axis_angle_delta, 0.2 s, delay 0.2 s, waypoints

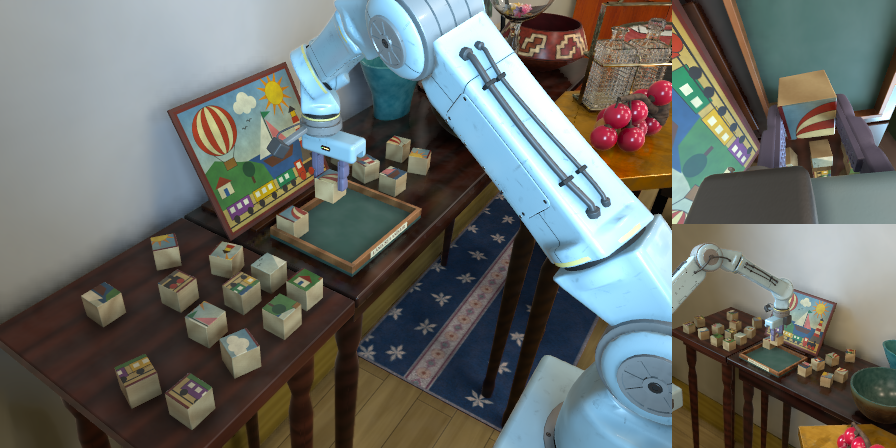R 625 -188 94, -1 0 -100, -100 -1 1, 38. Base. Camera 104 513 595, 47 -68 -57, -82 -58 1

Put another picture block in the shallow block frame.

position: 2.6 2.2 -0.2; rotation: 0.00 0.00 -1.00 2.0; gripper: 2.9
base: 0.0 0.0 0.0
